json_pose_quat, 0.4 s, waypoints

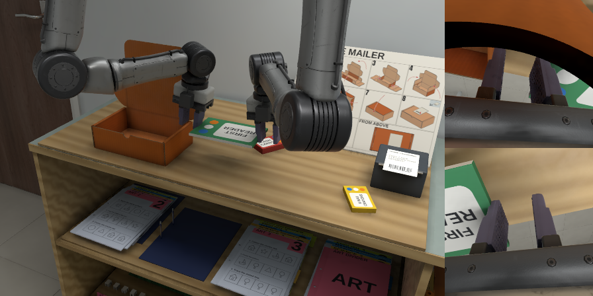R 208 -113 923, 0 -11 -99, 0 -99 11, 31. L 208 108 920, -1 11 -99, 0 -99 -11, 31. Base. Camera -733 -402 1404, 81 36 -47, 41 -91 2
{"right": {"position": [0.208, -0.113, 0.923], "rotation": [0.056, 0.998, -0.001, 0.002], "gripper": 0.031}, "left": {"position": [0.208, 0.108, 0.920], "rotation": [0.056, -0.998, 0.001, 0.003], "gripper": 0.031}, "base": [0.000, 0.000, 0.000]}

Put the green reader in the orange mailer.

{"right": {"position": [0.208, -0.107, 0.924], "rotation": [0.050, 0.999, 0.001, 0.002], "gripper": 0.032}, "left": {"position": [0.208, 0.109, 0.921], "rotation": [0.053, -0.999, 0.000, 0.003], "gripper": 0.032}, "base": [0.000, 0.076, 0.000]}
